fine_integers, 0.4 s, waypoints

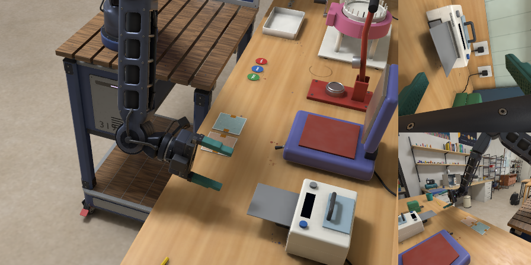R 741 451 121, 0 99 -16, 0 16 99, 110. Camera 1588 664 944, -74 -24 -63, -34 94 4
74124,45090,12100,12,-23865,-20392,10998

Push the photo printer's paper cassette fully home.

done
